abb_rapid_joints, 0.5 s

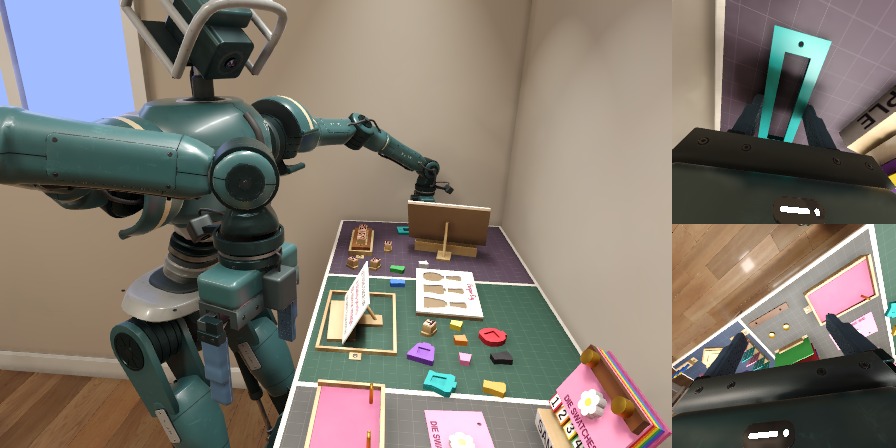R joints -28 115 30 117 -71 80 -142, 376 -340 1051, 0 0 -100, 0 100 0, 110. L joints 67 82 -111 41 -58 61 -23, 255 753 816, -3 2 -100, 44 -90 -3, 55. Torso joints 414. Base. Camera 642 -680 1364, -42 84 -34, 90 45 0
T_ROB_R: MoveAbsJ [-27.8,114.9,30.1,117.4,-70.5,80.0,-142.1], vmax, fine, tool0;
T_ROB_R: g_MoveTo 110.0;
T_ROB_L: MoveAbsJ [67.4,82.3,-111.0,40.6,-58.1,61.3,-23.2], vmax, fine, tool0;
T_ROB_L: g_MoveTo 54.9;
Set_torso [413.9];
Set_base [0.0,0.0,0.0];

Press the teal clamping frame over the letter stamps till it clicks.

T_ROB_R: MoveAbsJ [-27.7,114.8,30.0,117.4,-70.5,80.1,-142.1], vmax, fine, tool0;
T_ROB_L: MoveAbsJ [75.6,90.0,-106.9,51.3,-71.1,66.6,-13.0], vmax, fine, tool0;
T_ROB_L: g_MoveTo 42.7;
Set_base [-0.1,0.0,0.0];
